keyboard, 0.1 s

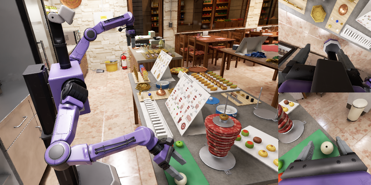R 142 607 518, 71 65 -29, -38 0 -93, 74. L -81 236 1466, 0 100 0, 39 0 -92, 94. Base. Camera 693, -2 42 91, 100 6 0

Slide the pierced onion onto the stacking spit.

R> d1 f5 s1
